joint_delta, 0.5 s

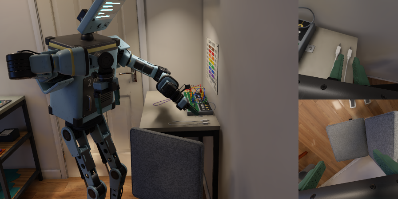R joints 131 58 -110 122 -75 86 -119, 377 -264 247, 0 0 -100, 1 100 0, 110. L joints 67 33 -72 97 13 -87 -89, 584 228 70, 67 33 -67, 49 -87 5, 22. Torso joints 499. Base. Camera 1125 -1091 637, -51 80 -32, 85 52 -6

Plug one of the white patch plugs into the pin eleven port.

L501489482461495533468500
